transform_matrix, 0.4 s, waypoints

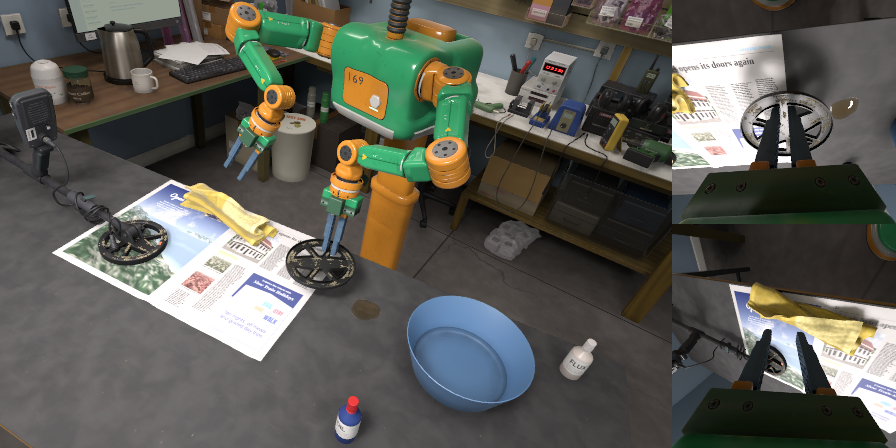R 367 -184 138, 30 -36 -89, -22 88 -43, 36. L 332 127 74, 23 7 -97, -31 95 0, 11. Camera 898 605 721, -61 -50 -61, -70 71 11
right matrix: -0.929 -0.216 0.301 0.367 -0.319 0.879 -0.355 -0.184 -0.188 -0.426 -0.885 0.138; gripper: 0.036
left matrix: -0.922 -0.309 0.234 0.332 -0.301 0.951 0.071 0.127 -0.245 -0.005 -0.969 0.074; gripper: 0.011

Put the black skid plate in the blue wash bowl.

right matrix: -0.929 -0.206 0.308 0.359 -0.318 0.870 -0.377 -0.150 -0.190 -0.448 -0.874 0.123
left matrix: -0.835 -0.510 0.207 0.318 -0.495 0.860 0.124 0.255 -0.241 0.001 -0.971 0.124; gripper: 0.006
